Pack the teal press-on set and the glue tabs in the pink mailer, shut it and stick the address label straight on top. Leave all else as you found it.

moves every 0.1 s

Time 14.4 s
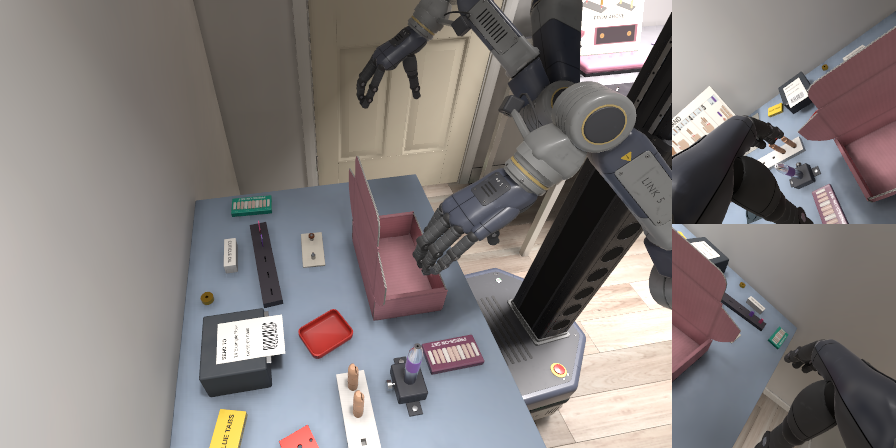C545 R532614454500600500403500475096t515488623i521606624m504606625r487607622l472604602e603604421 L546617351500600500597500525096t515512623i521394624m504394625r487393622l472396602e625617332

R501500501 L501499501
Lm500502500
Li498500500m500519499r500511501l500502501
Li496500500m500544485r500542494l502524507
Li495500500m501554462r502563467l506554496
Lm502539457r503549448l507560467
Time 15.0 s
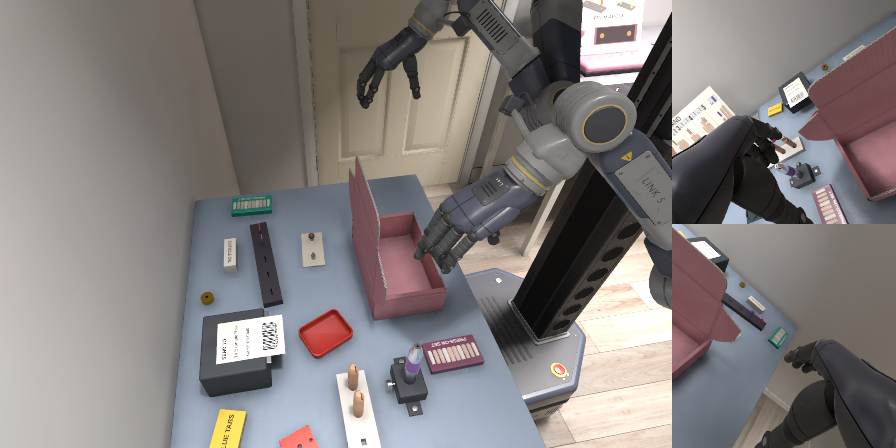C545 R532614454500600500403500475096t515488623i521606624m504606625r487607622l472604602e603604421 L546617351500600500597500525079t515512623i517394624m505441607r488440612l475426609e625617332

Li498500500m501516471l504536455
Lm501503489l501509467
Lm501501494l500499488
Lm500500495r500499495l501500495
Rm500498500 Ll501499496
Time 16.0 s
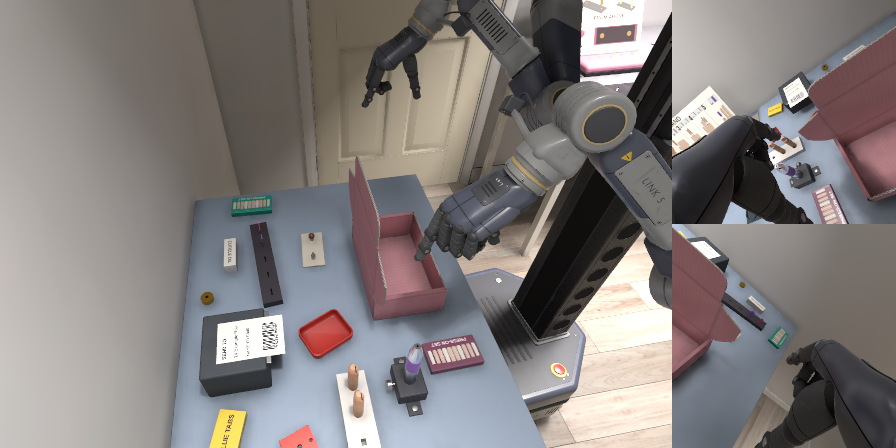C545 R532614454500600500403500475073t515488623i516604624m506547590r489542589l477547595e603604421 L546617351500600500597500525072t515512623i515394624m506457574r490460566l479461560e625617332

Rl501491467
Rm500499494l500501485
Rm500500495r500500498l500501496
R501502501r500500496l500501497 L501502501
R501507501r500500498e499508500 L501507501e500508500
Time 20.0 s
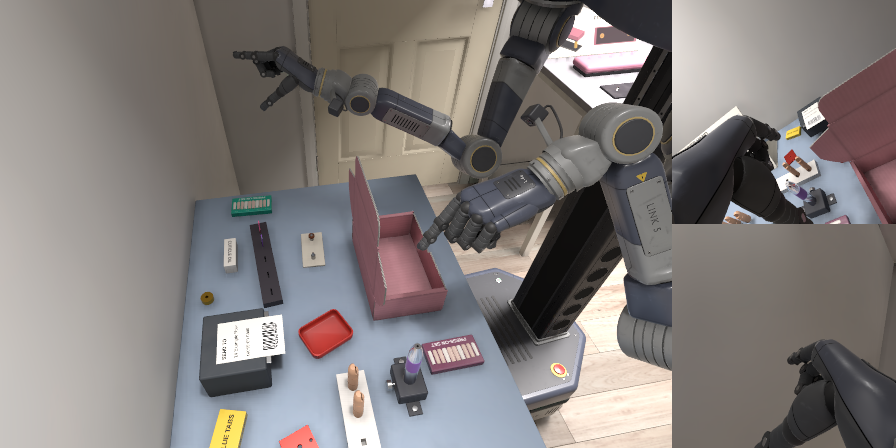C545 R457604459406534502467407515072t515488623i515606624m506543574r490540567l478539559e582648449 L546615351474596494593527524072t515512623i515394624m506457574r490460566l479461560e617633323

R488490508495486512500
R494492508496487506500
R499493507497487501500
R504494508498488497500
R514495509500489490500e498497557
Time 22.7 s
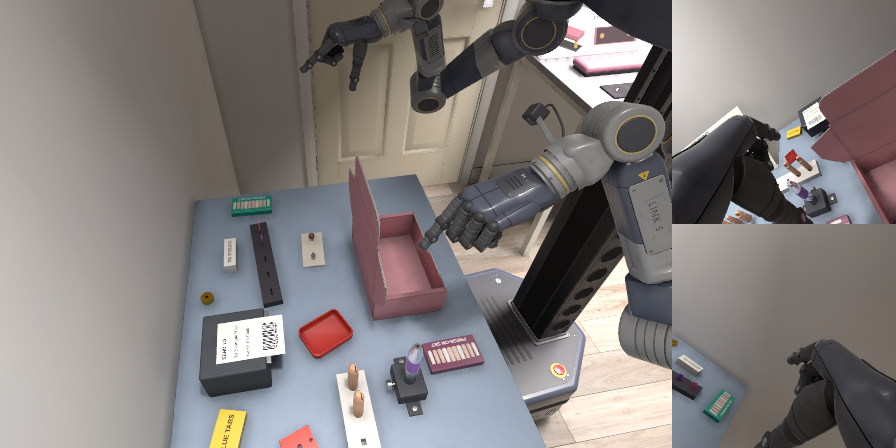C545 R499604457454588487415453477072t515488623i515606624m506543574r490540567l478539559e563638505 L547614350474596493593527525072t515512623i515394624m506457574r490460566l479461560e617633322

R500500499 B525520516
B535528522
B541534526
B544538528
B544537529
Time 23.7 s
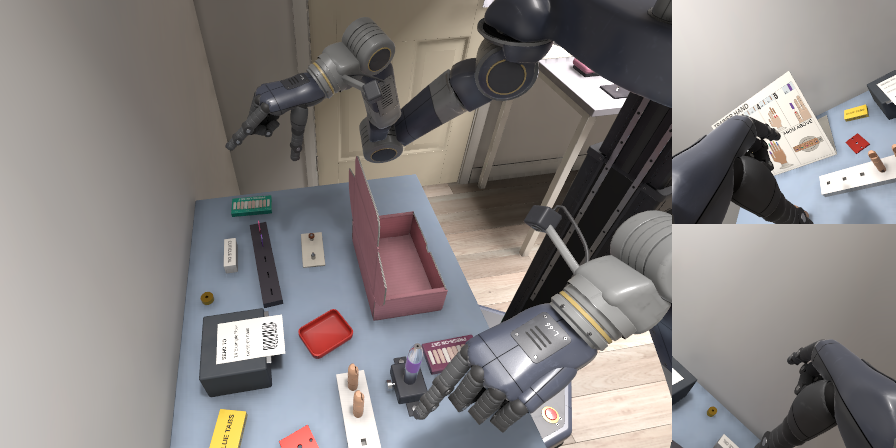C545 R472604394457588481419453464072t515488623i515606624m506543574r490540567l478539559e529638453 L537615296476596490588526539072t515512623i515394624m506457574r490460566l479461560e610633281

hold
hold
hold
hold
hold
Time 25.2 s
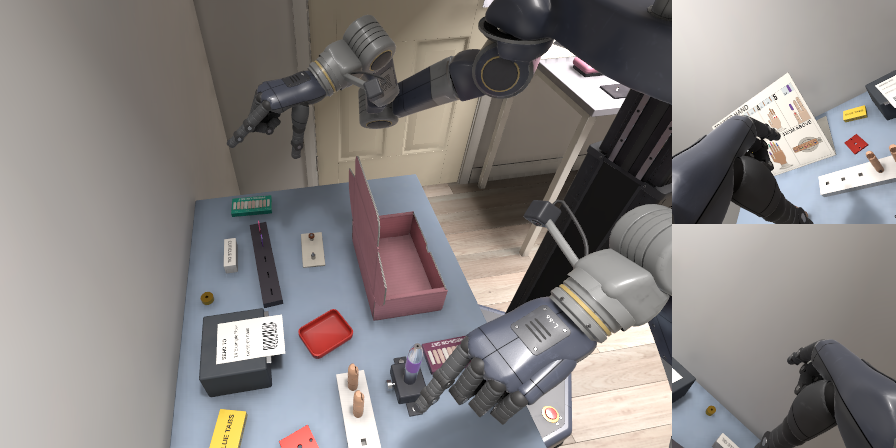C545 R473604396457588481419453464072t515488623i515606624m506543574r490540567l478539559e528627469 L537615298476596489588527539072t515512623i515394624m506457574r490460566l479461560e610633281

Re500467531
Re502464531
Re503461529
Re504458526
Re505456523
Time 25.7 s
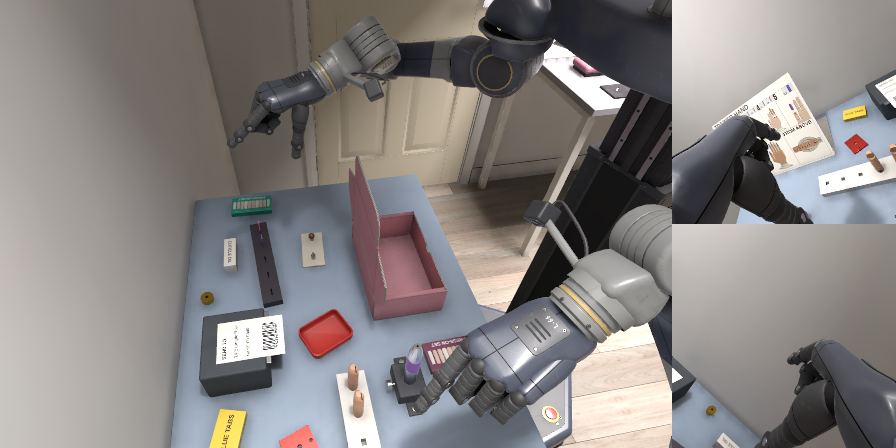C545 R473604396457588481419453464072t515488623i515606624m506543574r490540567l478539559e529607485 L537615298476596489588527539072t515512623i515394624m506457574r490460566l479461560e610633281

Re506453518
Re507453514
Re509452511
Re507464506
hold
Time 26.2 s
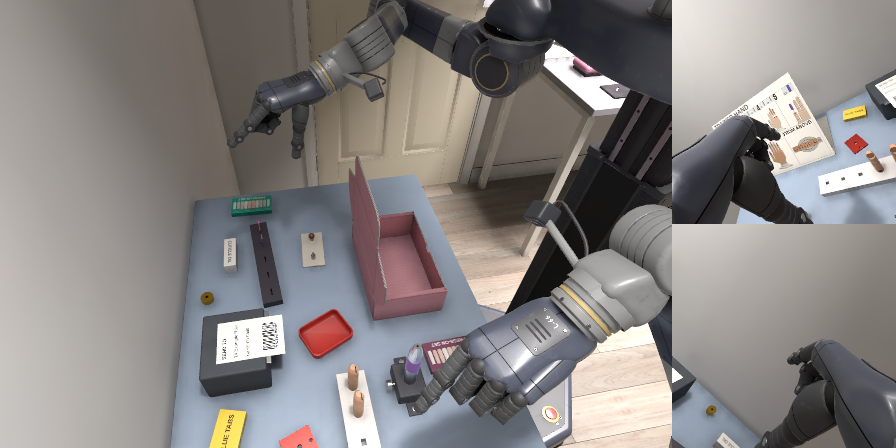C545 R473604396457588481419453464072t515488623i515606624m506543574r490540567l478539559e533582492 L537615298476596489588527539072t515512623i515394624m506457574r490460566l479461560e610633281

hold
hold
R496508511503494500500t500506502i500494502
R491517522507488500500t500512502i500489502e524500518
R487523529509484500500t500511501i500488501
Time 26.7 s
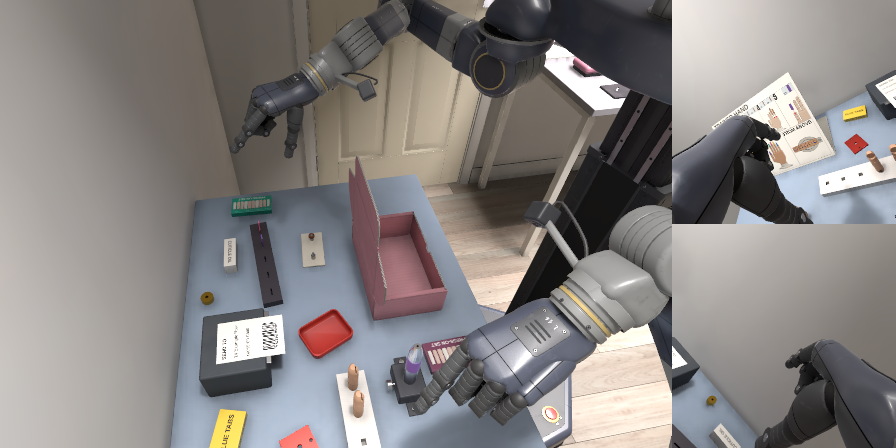C545 R470609402460590482424456452058t515497625i515596626m506543574r490540567l478539559e538582496 L537615297476596489588527539072t515512623i515394624m506457574r490460566l479461560e610633281

R485525531509482499500t500504501i500497501r500500499e526484515
R485525532509482499500t500517501i500484501m500500498r500500498l501500498e520481509
R486523530509484500500t500501499i500498499m500500501r500501500l501500500
R486523527508485501500t500497498i500503498m500500501
R486526528509483500500t500494499i500506499l500500501e499552502
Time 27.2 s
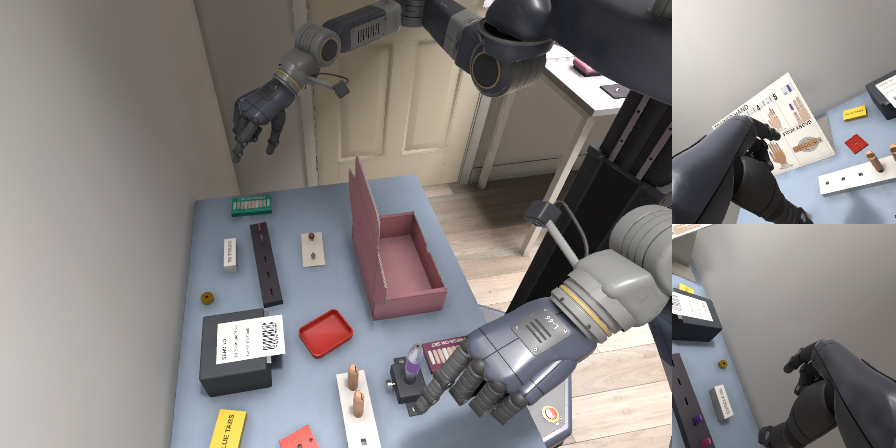C545 R461623419466593486443467425051t515501625i515592626m506543574r490541566l479539559e547581502 L537615297476596489588527539072t515512623i515394624m506457574r490460566l479461560e610633281

R486532531510480499500i500502500e492560494
R485538532511477499500t500501500e489546489
R485541531512476499500e484528486
R487539526511477500500e481515485
R491534520509481500500
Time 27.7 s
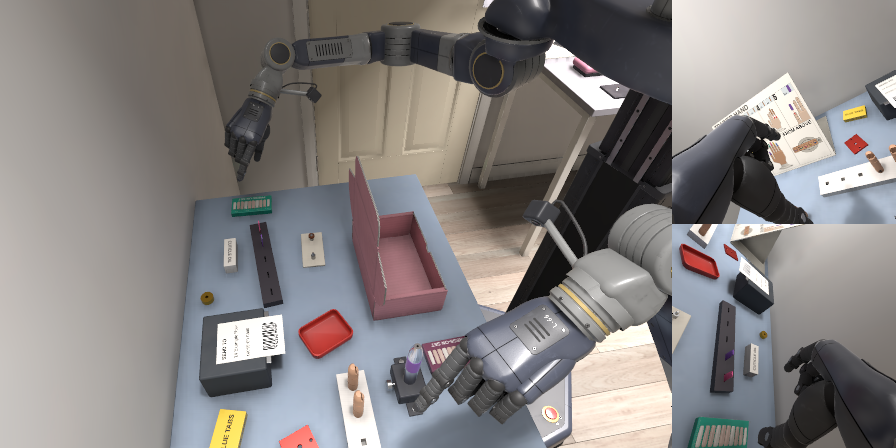C545 R453644435473596491479485403051t515502625i515592626m506543574r490541566l479539559e541603497 L537615298476596489588527539072t515512623i515394624m506457574r490460566l479461560e610633281

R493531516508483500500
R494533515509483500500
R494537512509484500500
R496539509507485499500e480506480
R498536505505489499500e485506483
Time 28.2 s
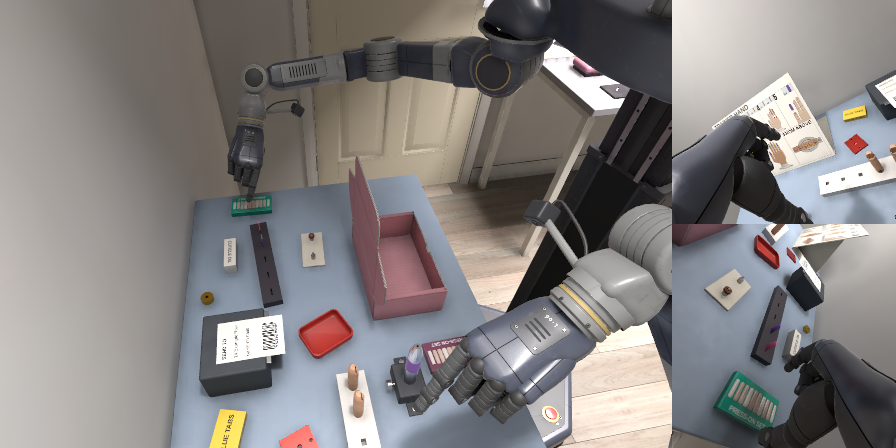C545 R450664442476597496508498400051t515502625i515592626m506543574r490541566l479539559e531608487 L537615298476596489588527539072t515512623i515394624m506457574r490460566l479461560e610633281

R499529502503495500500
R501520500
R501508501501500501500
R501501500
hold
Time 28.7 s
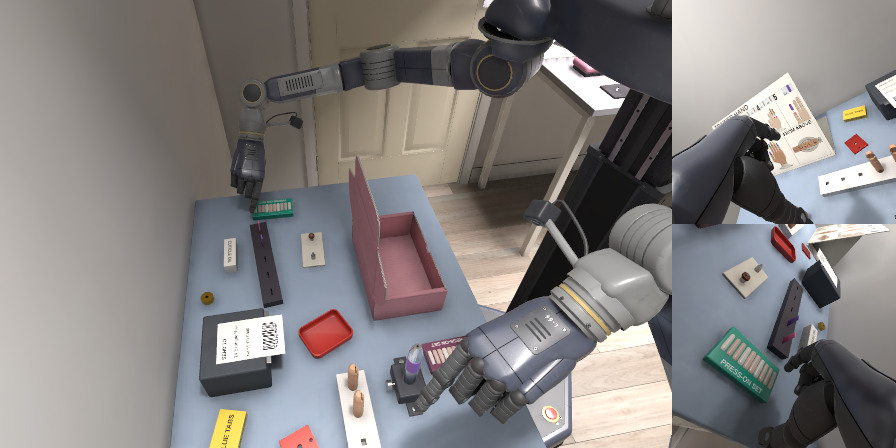C545 R450672442476597498511500401051t515502625i515592626m506543574r490541566l479539559e530611484 L537615298476596489588527539072t515512623i515394624m506457574r490460566l479461560e610633281

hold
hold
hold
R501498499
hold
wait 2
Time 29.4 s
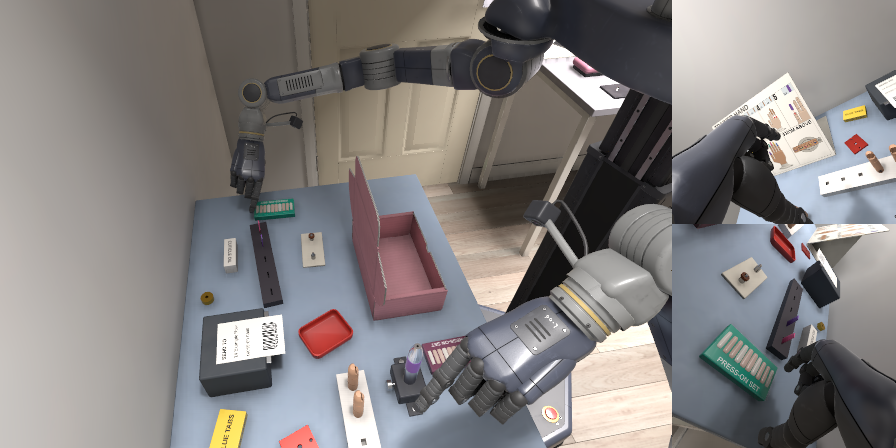C545 R450672442476597498511500401051t515502625i515592626m506543574r490541566l479539559e530611484 L537615298476596489588527539072t515512623i515394624m506457574r490460566l479461560e610633281

R505487498
R512476497
R524476495501500501500e517491520
R533484493e523495522
R529499494499499500500e519503514
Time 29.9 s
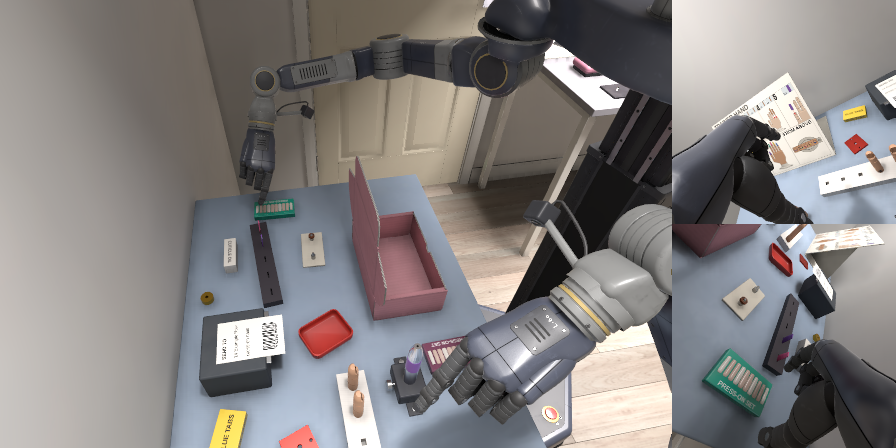C545 R459663440475597499511502401051t515502625i515592626m506543574r490541566l479539559e537608492 L537615298476596489588527539072t515512623i515394624m506457574r490460566l479461560e610633281

R518514497498499499500
R508522499
R503521499
R501512500
R501503500
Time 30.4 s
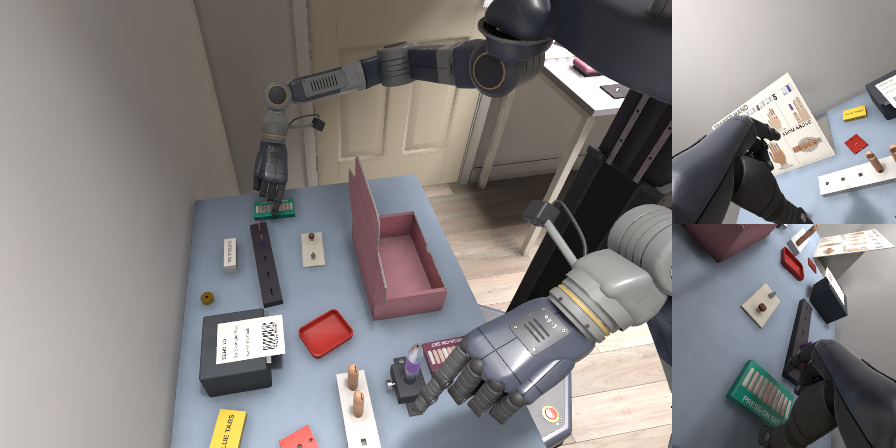C545 R463672439476597497512500401051t515502625i515592626m506543574r490541566l479539559e540613492 L537615298476596489588527539072t515512623i515394624m506457574r490460566l479461560e610633281

hold
hold
R501505500
R501511500
R501513500
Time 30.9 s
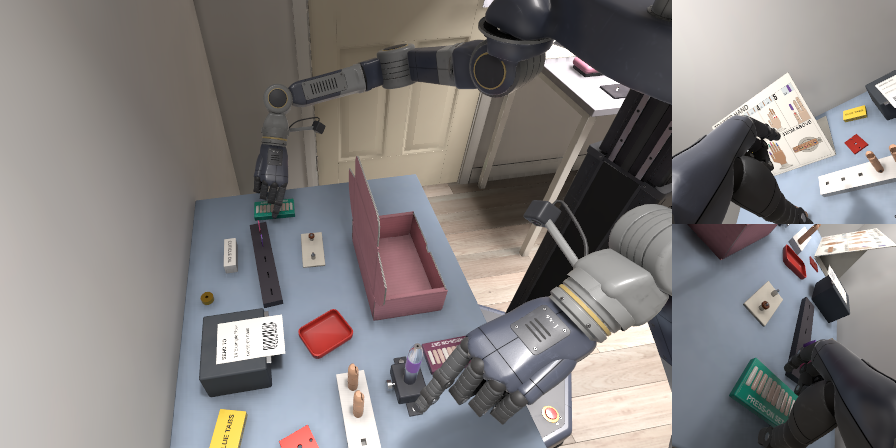C545 R463674439476597497512500401051t515502625i515592626m506543574r490541566l479539559e540615492 L537615298476596489588527539072t515512623i515394624m506457574r490460566l479461560e610633281

R501512500
R501507500
hold
hold
Rt500503500i500498500
Rt500511500i500490500
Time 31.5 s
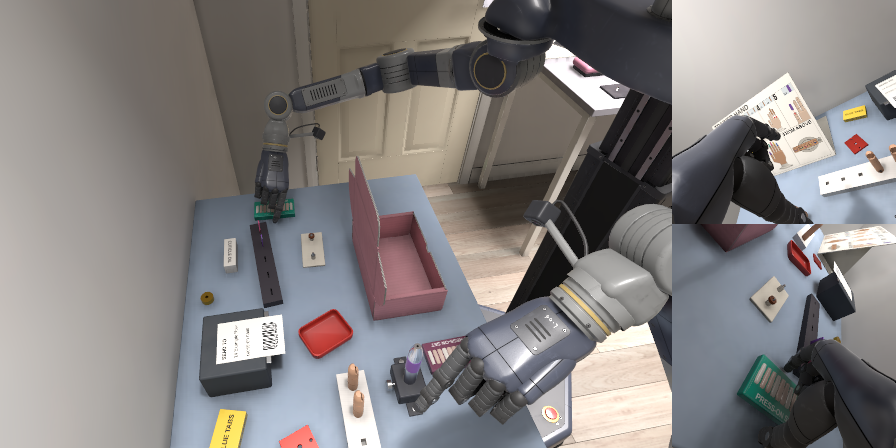C545 R463678439476597497512500401048t515504625i515591626m506543574r490541566l479539559e540617491 L537615298476596489588527539072t515512623i515394624m506457574r490460566l479461560e610633281

Rt500511500i500490500
Rt500510500i500490500
Rt500510500i500490500
Rt500501500i500499500r500500499
Rt500504499i500495499m500500498r500500498l500500499
Rt501509499i501491499m500500497r500500497l500500497
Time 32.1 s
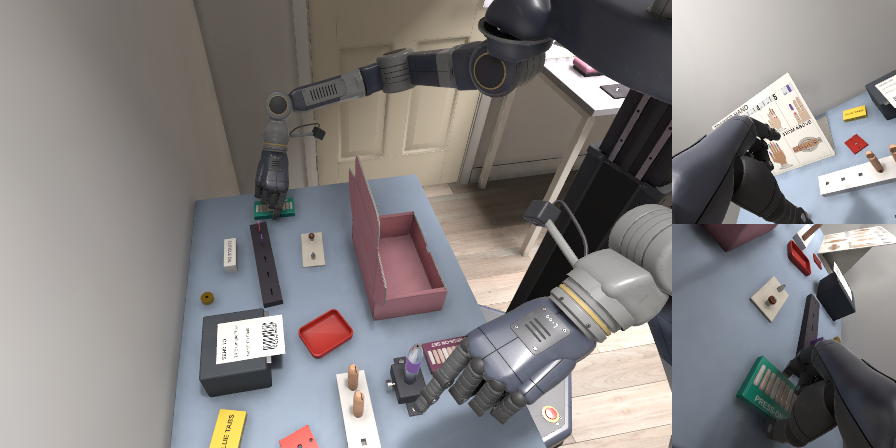C545 R463678439476597497512500401034t515513624i515581626m506543573r490541565l479539559e540617491 L537615298476596489588527539072t515512623i515394624m506457574r490460566l479461560e610633281

Ri501490499m500500497r500500497l501500497
Rt500513499i501488499m500500497r500500497
Rm500500497r500500497l501501498
Rm500500497r500500497l500500498
Rm500500497r500500497l500500498
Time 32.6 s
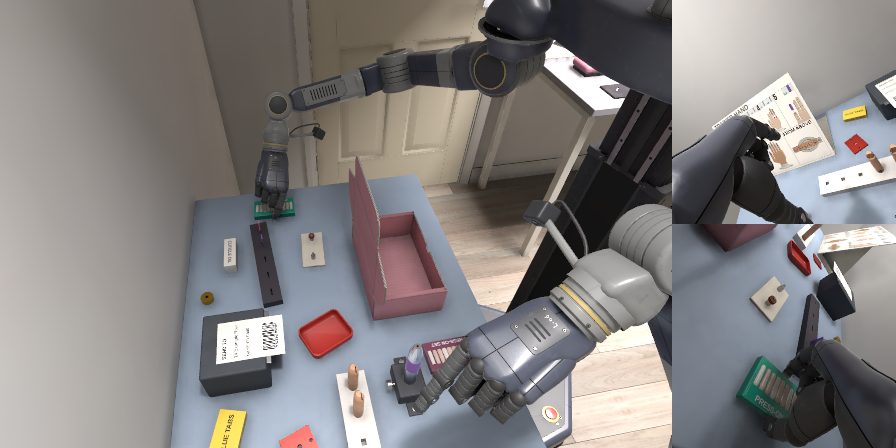C545 R463678439476597497512500401033t515514625i515580626m506543568r491540560l479540555e540617491 L537615298476596489588527539072t515512623i515394624m506457574r490460566l479461560e610633281

R502497499t501512498m500500497r500500497l500500498
R501486499e498490503
R501473500m500500497r499501498l500501498
R502465499500501501500
R504463497499504501500
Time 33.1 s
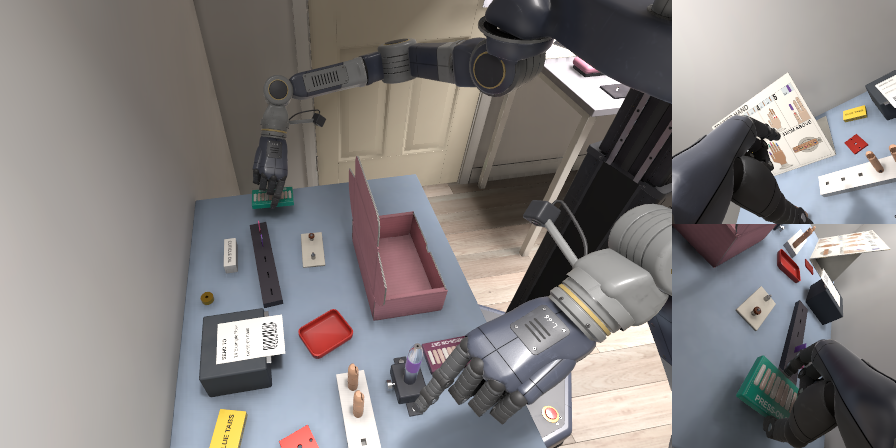C545 R464666438475597497510500401033t515514624i515580626m506544564r490541557l479541552e541612493 L537615298476596489588527539072t515512623i515394624m506457574r490460566l479461560e610633281

R506463494498509503500m500501499r500501499l500501499e512487513
R509464490496514505500e519488516
R511466487495516506500e521491515
R511467485495516506500r500501499e519491513
R513462481493519506500e518487512
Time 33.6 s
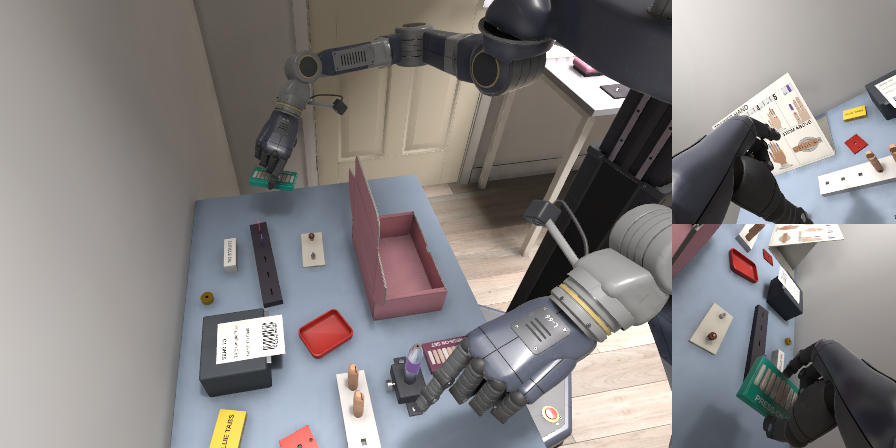C545 R467649433466594498487493401033t515514624i515580626m506544563r490542556l478542551e550605501 L537615298476596489588527539072t515512623i515394624m506457574r490460566l479461560e610633281

R516456476490522506500e518482512
R518454473488522505500
R520455473487521504500
R520455472486521503500
R520454472485521502500
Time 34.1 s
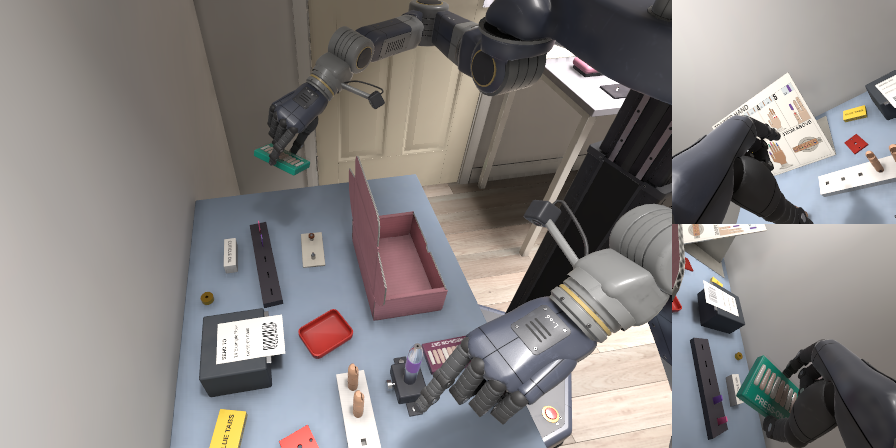C545 R477622417456589493448468421033t515514624i515580626m506544563r490543556l478542551e557595506 L537615298476596489588527539072t515512623i515394624m506457574r490460566l479461560e610633281

R521453473484520500500
R521452475484520498500
R521452479484520496500
R521454482484519496500e471476488
R518462487487515496500
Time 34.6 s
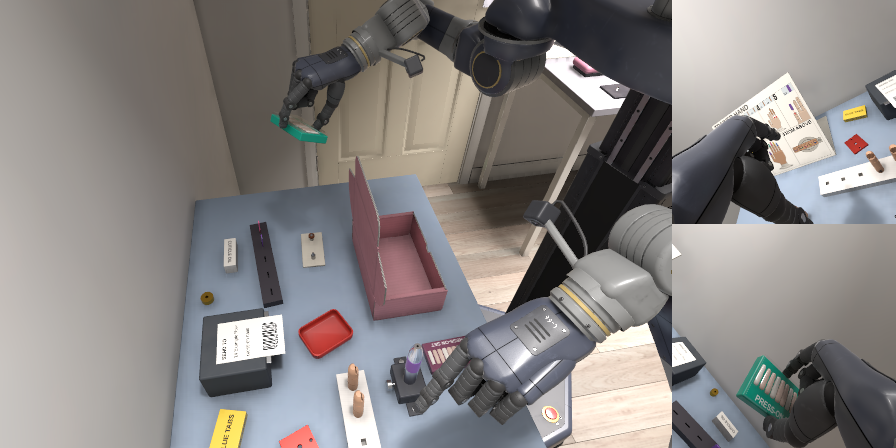C545 R488597405455588484423453456033t515514624i515580626m506544563r490543556l478542551e545588501 L537615298476596489588527539072t515512623i515394624m506457574r490460566l479461560e610633281

R513473492491510496500
R507486496495505497500
R502495499
hold
hold
hold
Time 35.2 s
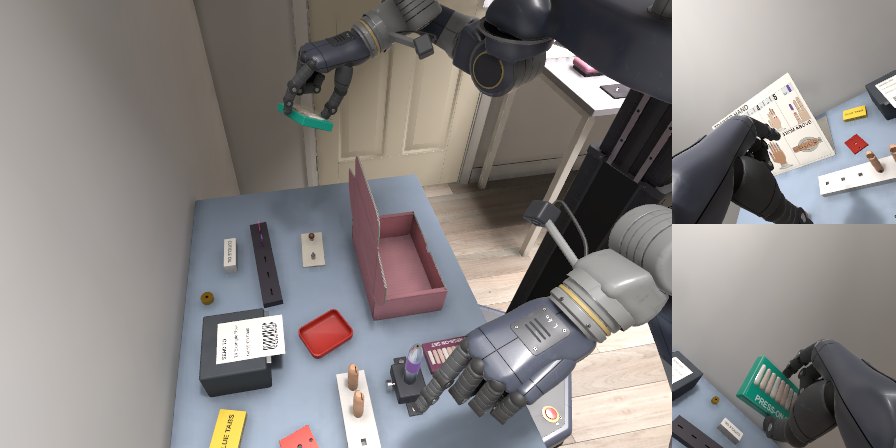C545 R491591403457588481419453464033t515514624i515580626m506544563r490543556l478542551e540582498 L537615298476596489588527539072t515512623i515394624m506457574r490460566l479461560e610633281

hold
hold
R501500501
hold
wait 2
B497501500
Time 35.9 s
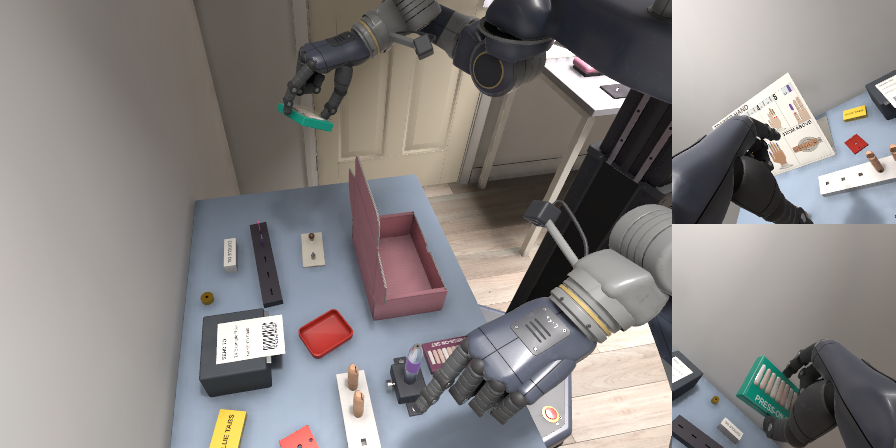C545 R490592403457588481419453464033t515514624i515580626m506544563r490543556l478542551e541582498 L537615298476596489588527539072t515512623i515394624m506457574r490460566l479461560e610633281

B487506500
B472513500
B460519501
B455521501
B458519500
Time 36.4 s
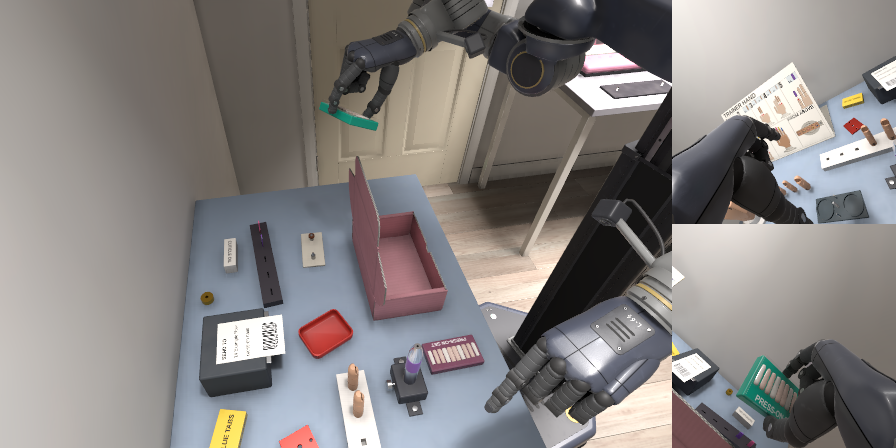C545 R512591403457588481420453464033t515514624i515580626m506544563r490543556l478542551e558582498 L559614297475596489588527539072t515512623i515394624m506457574r490460566l479461560e628633281

B467515500
B482508500
hold
hold
hold
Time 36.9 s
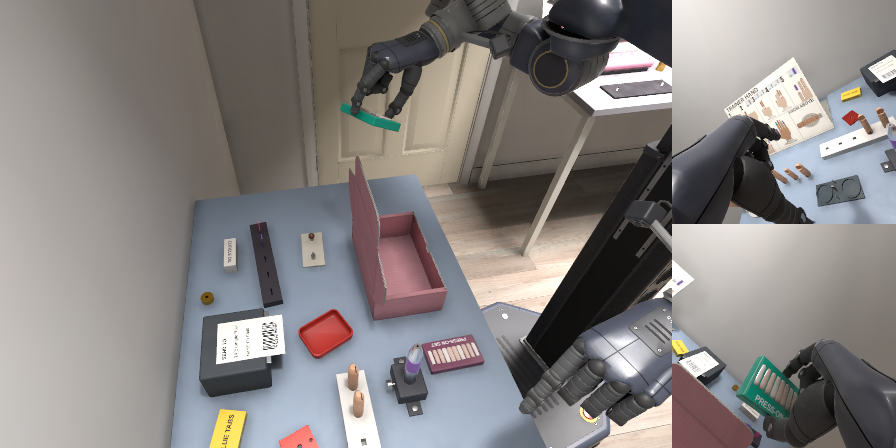C545 R517592403458589481419454464033t515514624i515580626m506544563r490543556l478542551e568582498 L563615297476596489588526539072t515512623i515394624m506457574r490460566l479461560e638633281

hold
hold
hold
hold
hold
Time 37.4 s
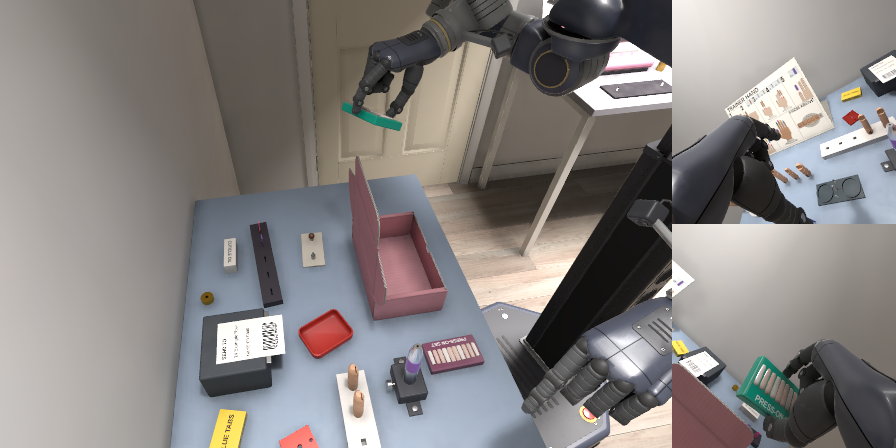C545 R518592403457588481419453464033t515514624i515580626m506544563r490543556l478542551e568582498 L565615297476596489588527539072t515512623i515394624m506457574r490460566l479461560e638633281

hold
hold
R513506501499495496500
R524516502498490492500
R531527505498487488500
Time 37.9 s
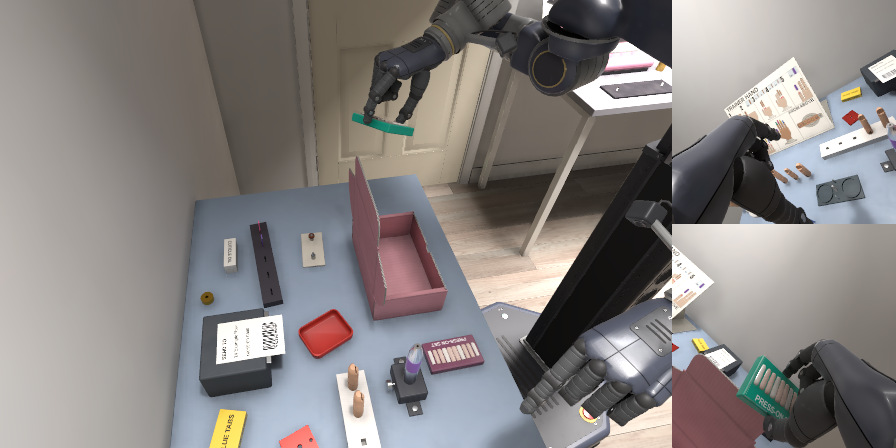C545 R524597403467591476419459457033t515514624i515580626m506544563r490543556l478542551e571587500 L564615297476596489588527539072t515512623i515394624m506457574r490460566l479461560e638633281

R534535507498484486500e533538513
R531541508500484486500
R525544508502486487500
R517543506505489490500
R508540503508493494500e506512499
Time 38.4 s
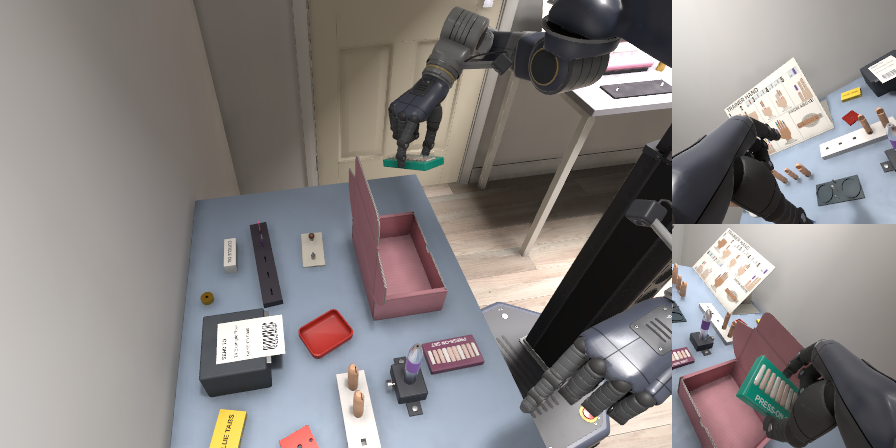C545 R538620407495597475426479436033t515514624i515580626m506544563r490543556l478542551e587607504 L564615297476596489588527539072t515512623i515394624m506457574r490460566l479461560e638633281

R502536499510498497500e493501498
R499534495511501499500e482497495
R496539486514505502500
R493544476518508504500
R493540468518511505500
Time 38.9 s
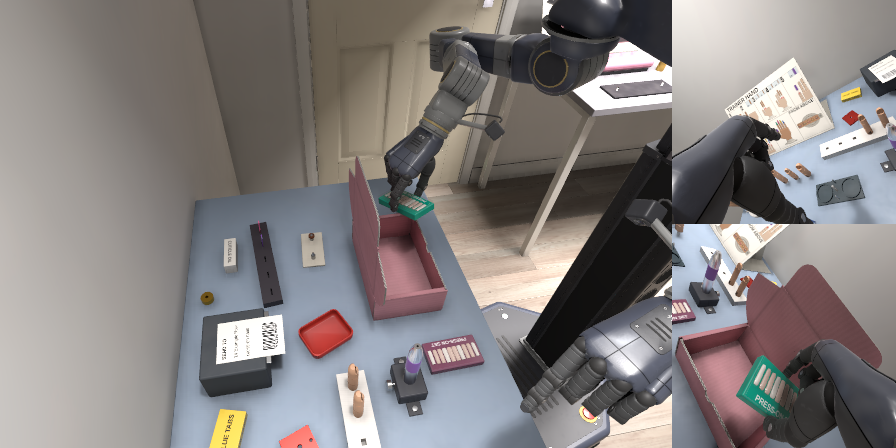C545 R536643400494600501421496439033t515514624i515580626m506544563r490543556l478542551e570606496 L564615297476596489588527539072t515512623i515394624m506457574r490460566l479461560e638633281

R493534465516512506500e429510433
R496526469513511506500e447514434
R499518476510509504500
R500509486506506503500
hold
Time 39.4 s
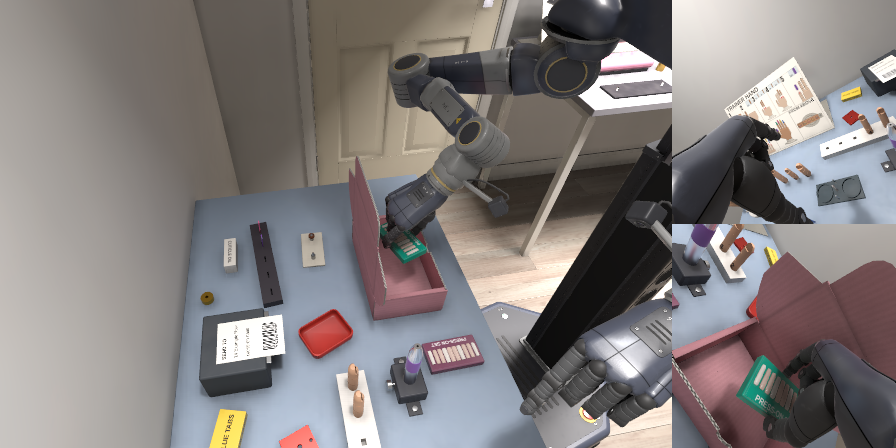C545 R534653388488597522412500452033t515514624i515580626m506544563r490543556l478542551e545611467 L564615297476596489588527539072t515512623i515394624m506457574r490460566l479461560e638633280

hold
hold
R499513500
R497527500
R495534500
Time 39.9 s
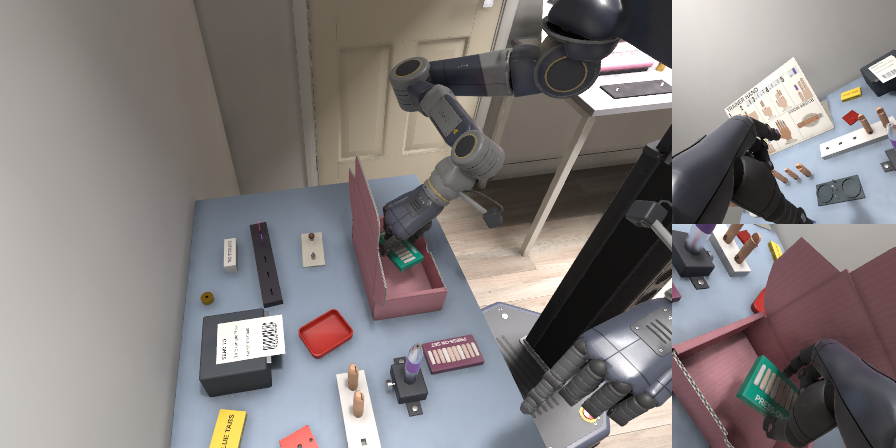C545 R533661388488597522412500452033t515514624i515580626m506544563r490543556l478542551e546614467 L564615297476596489588527539072t515512623i515394624m506457574r490460566l479461560e638633281

R495535500e507511503
R497530500e505508502
R499523500e504507501
R500518500
R500514500
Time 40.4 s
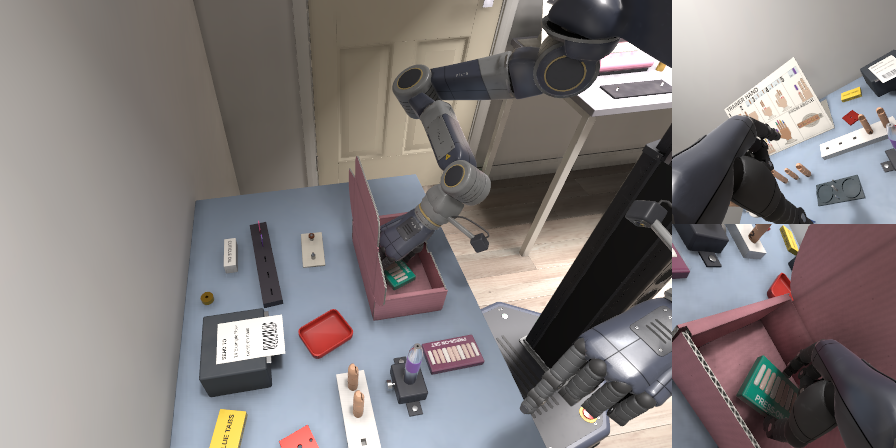C545 R531675388488597522413500452033t515514624i515580626m506544563r490543556l478542551e549619468 L564615297476596489588527539072t515512623i515394624m506457574r490460566l479461560e638633281

R500508501
Rt501509499i501490499
Rt500503500i500497500
Rt500499500i500501500
Rt500498500i500502500
R501499500t500497500i500503500
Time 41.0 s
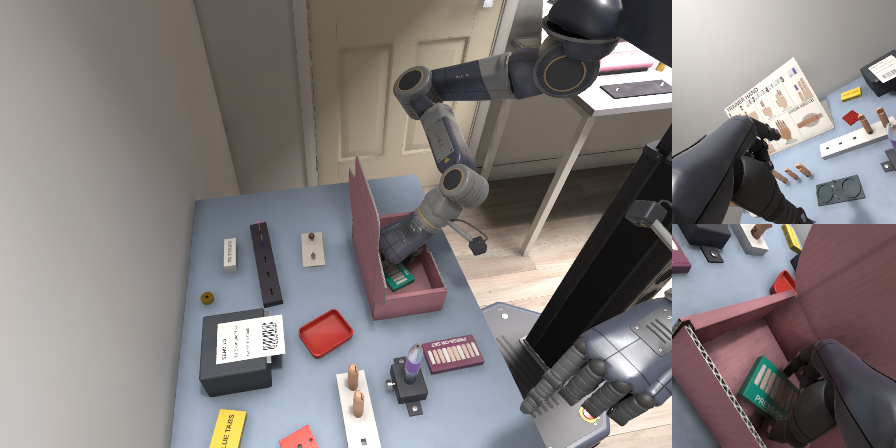C545 R531677388488597521413500452036t515512624i515582626m506544563r490543556l478542551e550619468 L564615297476596489588527539072t515512623i515394624m506457574r490460566l479461560e638633281

Rt500496500i500504500
Rt500493500i500506500m500499505r500500503l500498504
Rm500500506r500499504l500499503
Rm500500506r500498507l501498506
Rm500500506r500499504
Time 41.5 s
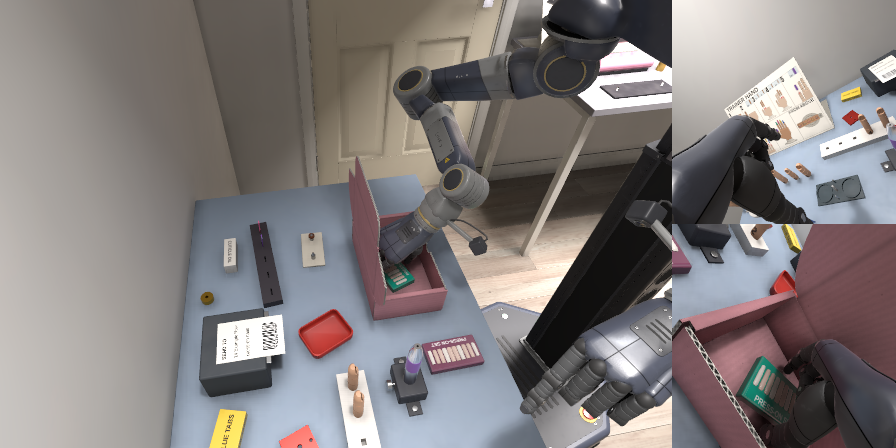C545 R531677388488597521413500452046t515505624i515589626m506544569r490541561l478540555e550619468 L564615297476596489588527539072t515512623i515394624m506457574r490460566l479461560e638633281

Rr500501503l501499504
Rm500500503r500500502l500500502
Rr500499503
Rl500500501
hold
R501497501
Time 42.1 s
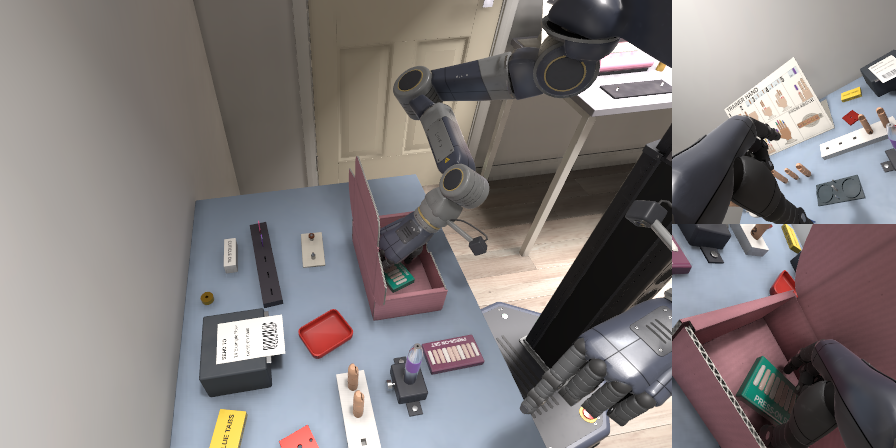C545 R531677388488597521413500452047t515505624i515589626m506544574r490540566l479539559e550619468 L564615297476596489588527539072t515512623i515394624m506457574r490460566l479461560e638633281

R503485501
R505471501
R507459501e491485499
R508452502500499500500e489479499
R510447503499496499500
